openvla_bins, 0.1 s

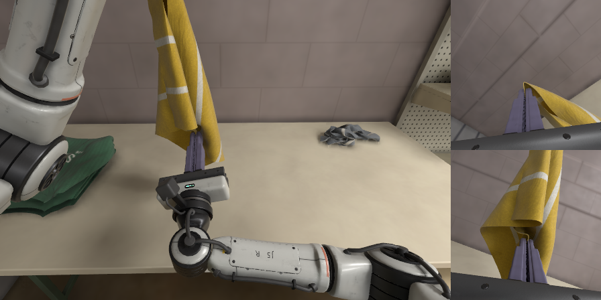R -69 -26 519, -6 -71 70, 98 -19 -11, 2. L -115 -306 348, -22 -42 88, 78 46 42, 2. Base. Head 0 34. Camera 1345, 0 -83 -56

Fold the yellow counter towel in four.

138 129 122 126 131 117 8 124 131 129 126 131 140 8 128 128 128 128 128
